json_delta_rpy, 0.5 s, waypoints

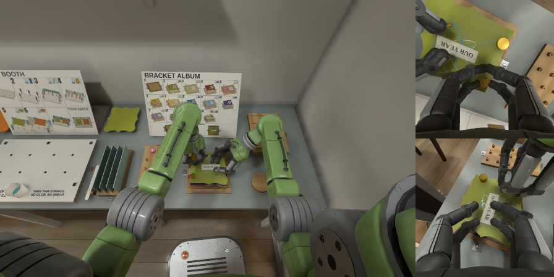R 421 -75 78, -18 68 -71, 97 25 0, 20, tips 19 -18 147, 18 18 147, -18 18 147, -18 -18 146. L 457 16 68, -13 -3 -99, -28 96 0, 0, tips 18 7 141, 18 -3 140, -18 -15 145, -18 15 145. Base. Head -5 57. Camera 102 -6 774, 54 -5 -84, -9 -100 0

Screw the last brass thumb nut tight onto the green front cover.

{"right": {"position": {"x": -2.4, "y": -0.5, "z": -5.9}, "rotation": {"roll": -0.1, "pitch": 0.1, "yaw": 0.1}, "thumb": {"thumb_x": 0.0, "thumb_y": -0.1, "thumb_z": 0.0}, "index": {"index_x": 0.0, "index_y": 0.5, "index_z": -0.4}, "middle": {"middle_x": 0.0, "middle_y": 2.6, "middle_z": 0.9}, "ring": {"ring_x": 0.0, "ring_y": -4.4, "ring_z": 2.0}}, "left": {"position": {"x": 0.8, "y": 13.1, "z": 0.0}, "rotation": {"roll": -0.1, "pitch": 0.4, "yaw": -48.9}, "grip": 0.13, "thumb": {"thumb_x": 0.0, "thumb_y": 11.0, "thumb_z": 3.5}, "index": {"index_x": 0.0, "index_y": -13.1, "index_z": 5.7}, "middle": {"middle_x": 0.0, "middle_y": 2.3, "middle_z": -0.5}, "ring": {"ring_x": 0.0, "ring_y": -2.7, "ring_z": -0.3}}, "base": {"forward": 0.1, "left": 0.1, "turn_left": 0.0}}
